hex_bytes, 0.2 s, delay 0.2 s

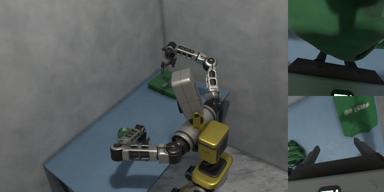R 48 1061 1655, -17 97 18, 74 0 68, 110. L -178 1392 1167, 0 100 0, 63 0 77, 46. Base. Camera 1404, -8 61 79, 99 13 0

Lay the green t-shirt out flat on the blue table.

8008008008008008000008007FF7FA800800800ABD800800800
